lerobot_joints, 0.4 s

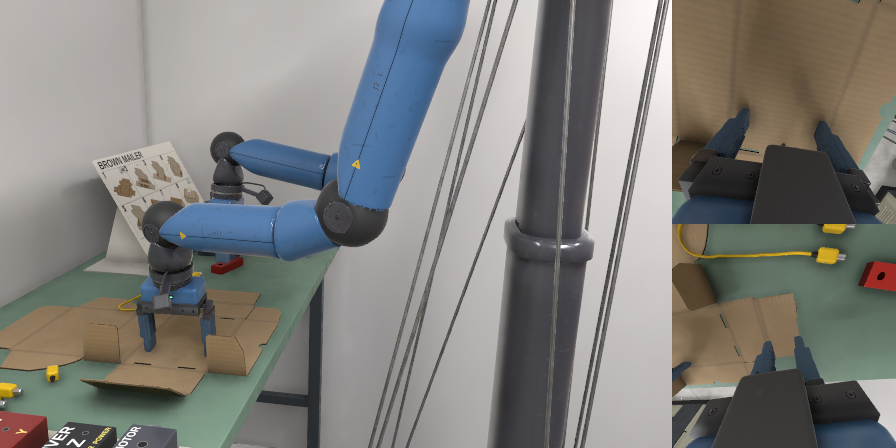R joints 3 9 91 6 -99 -2, 488 -216 90, 1 10 -100, 1 -100 -10, 30. L joints -16 10 76 9 -83 -73, 475 68 17, 1 -16 -99, -100 -4 0, 94. Torso joints 824. Base. Camera 73 984 478, 14 -96 -24, -99 -15 3
{"right_j1.pos": 3.0, "right_j2.pos": 8.5, "right_j3.pos": 91.1, "right_j4.pos": 5.6, "right_j5.pos": -99.3, "right_j6.pos": -2.4, "right_grip.pos": 32, "left_j1.pos": -15.7, "left_j2.pos": 9.7, "left_j3.pos": 75.9, "left_j4.pos": 9.0, "left_j5.pos": -83.0, "left_j6.pos": -72.8, "left_grip.pos": 100, "t1.pos": 823.6, "forward.pos": 0.0, "left.pos": 0.0, "turn_left.pos": 0.0}

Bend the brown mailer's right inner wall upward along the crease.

{"right_j1.pos": 4.7, "right_j2.pos": 8.2, "right_j3.pos": 78.7, "right_j4.pos": 5.1, "right_j5.pos": -87.7, "right_j6.pos": -5.2, "right_grip.pos": 32, "left_j1.pos": -15.5, "left_j2.pos": 10.0, "left_j3.pos": 73.2, "left_j4.pos": 9.5, "left_j5.pos": -80.4, "left_j6.pos": -73.7, "left_grip.pos": 100, "t1.pos": 822.6, "forward.pos": 0.1, "left.pos": 0.0, "turn_left.pos": 0.0}
